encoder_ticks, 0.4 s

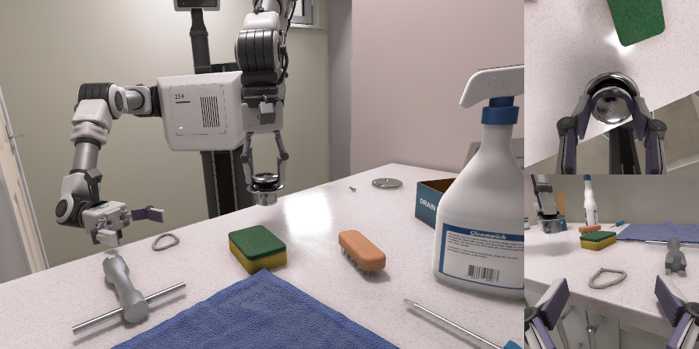R joints 98 -17 61 120 -72 32, 707 118 25, 31 95 1, 95 -31 0, 96. L joints 136 12 80 -10 -54 -167, 628 345 107, 0 -1 -100, 27 -96 1, 48. Torso joints 641. Camera 1187 478 262, -94 -23 -26, -22 97 -6
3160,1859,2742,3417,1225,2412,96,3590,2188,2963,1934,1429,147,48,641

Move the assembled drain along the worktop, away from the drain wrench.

3159,1859,2742,3417,1226,2412,96,3668,2339,3059,1759,1447,225,39,641
